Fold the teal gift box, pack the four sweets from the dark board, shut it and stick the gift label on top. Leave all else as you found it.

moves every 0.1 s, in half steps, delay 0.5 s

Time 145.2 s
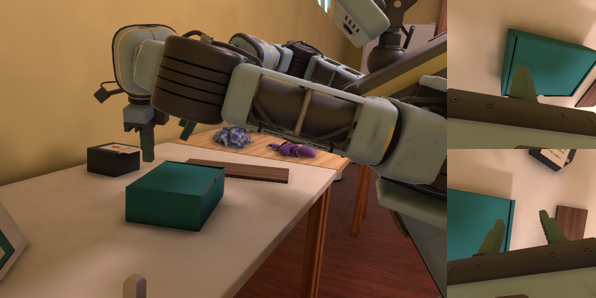C512 R476551520460587528486464592059e554498558 L463555462504598522520478596000e491508380

R461526534530476503500
R461526534530476503500
R461526534528476503500
R461526534527476502500e493514498
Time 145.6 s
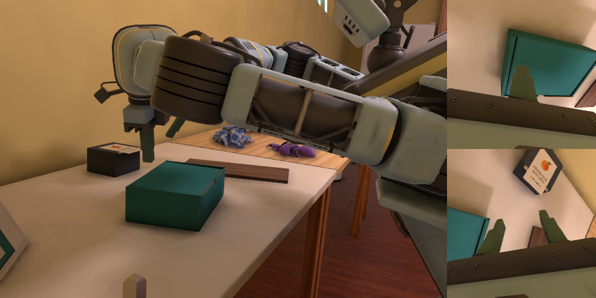C512 R463551532451578538468443576059e552498556 L463555462504598522520478596000e491508380

R462524536527476502500e491514496
R461524534530476503500e493516498
R464524531528478503500
R478514518517486502500
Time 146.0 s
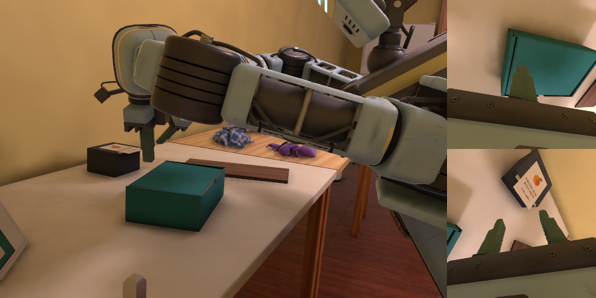C512 R454556540442568544457428555059e550502556 L463555462504598522520478596000e491508380

hold
hold
hold
R481516505
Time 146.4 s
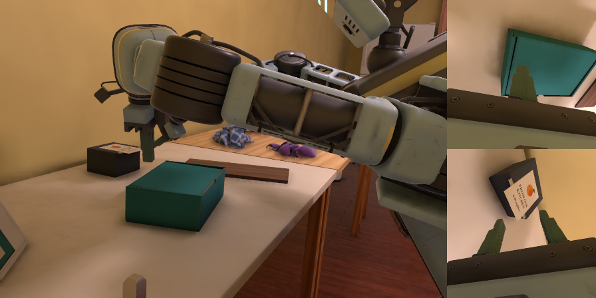C512 R446562547433558546451419530059e549506555 L463555462504598522520478596000e491508380

R463532507500498500500
R461534510
R468524512
R482512509
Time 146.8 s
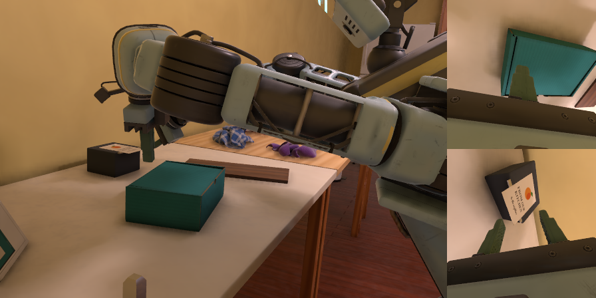C512 R444563549431555546450417524059e548507555 L463555462504598522520478596000e491508380

hold
hold
R502500500500500500460
R500500502500500500460
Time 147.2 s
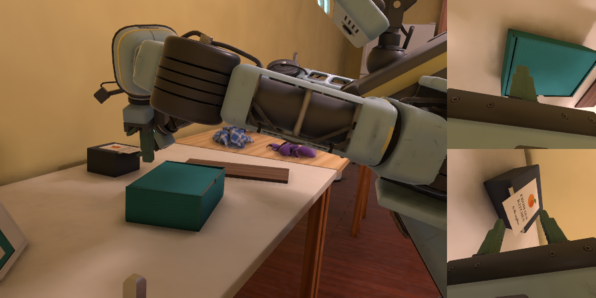C512 R437569551430555546450417524059e544512552 L463555462504598522520478596000e491508380

R500500502500500500460
R500500500500500500460
R500500500500500500472
hold
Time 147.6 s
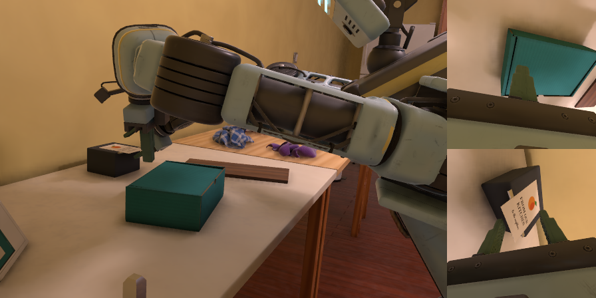C512 R435570551430555546450417524059e543514550 L463555462504598522520478596000e491508380

hold
hold
R500500500
R500496500
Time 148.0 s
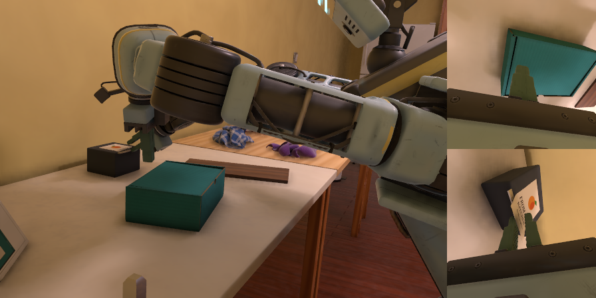C512 R435570551430555546450417524013e543514550 L463555462504598522520478596000e491508380

R502490500
R503482497
R507478496
R509468496e509474504
R511462493
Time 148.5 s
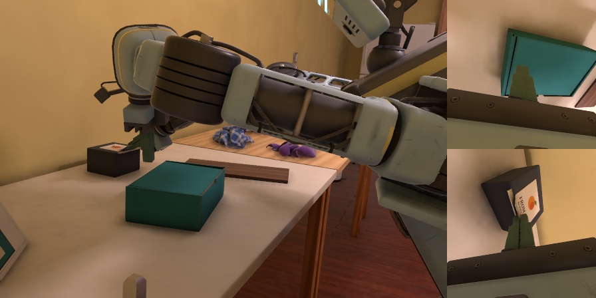C512 R435570551430555546450417524000e543514550 L463555462504598522520478596000e491508380

R513450493
R513438493
R511422495
R509418496e516456500
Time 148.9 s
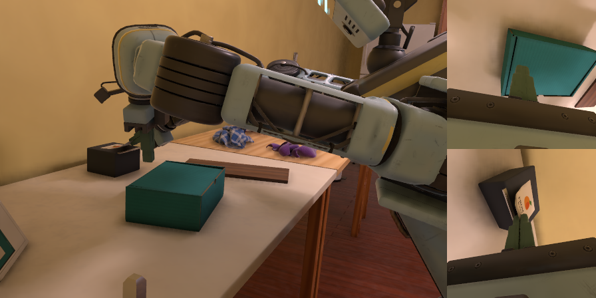C512 R436565551430555546450417524000e544512551 L463555462504598522520478596000e491508380

R505446497e512466497
R501482498e504490499
hold
hold
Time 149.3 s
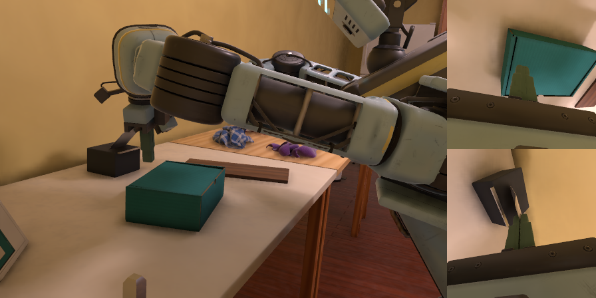C512 R439554549430555546450417524000e547506552 L463555462504598522520478596000e491508380

R532498471501496504500 L509502543490500502500e503488555
R566498441501490506500 L518504580483500504500e507484605
R582498430502488508500 L519504567486502503500e509486586
R580500431502488508500 Le505492530
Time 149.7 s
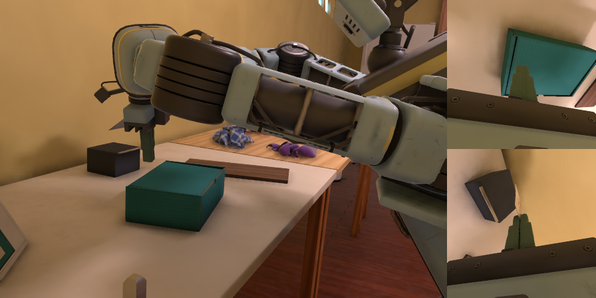C512 R440544549430555546450417524000e549499552 L463555462504598522520478596000e491508380

R578500423504488507500e524496523
R578500423504490507500e518508522 L497500497
R579500429502490508500e512504514
R578502431502488508500e507496504
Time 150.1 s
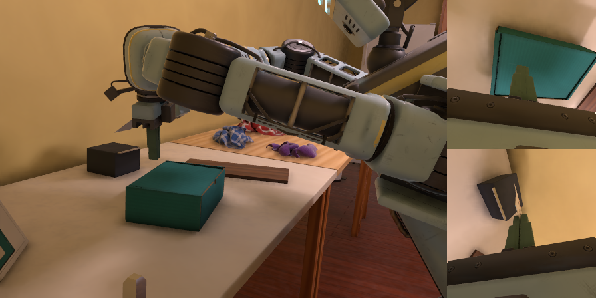C512 R449544541427553543451415521000e552497556 L466556472503599514520486597000e492506391

R577498427502488508500e501492496 L500498500
R574502426504490507500e490492486
R557512422504490509500e470498468
R536524421503492512500e451508452
